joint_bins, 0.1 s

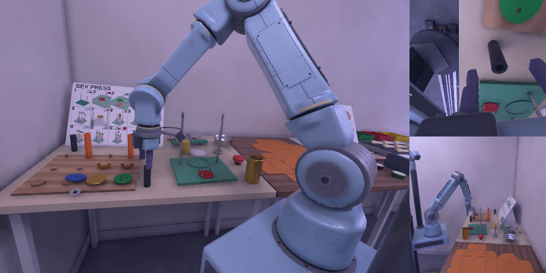R joints -4 34 33 116 -41 44 -40, 451 215 92, -1 0 -100, 100 -10 -1, 63. Torso joints 450. Base. Camera -30 418 351, 73 -62 -30, -62 -78 10

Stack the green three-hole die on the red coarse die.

124 136 125 118 125 131 127 221 128 128 128 128
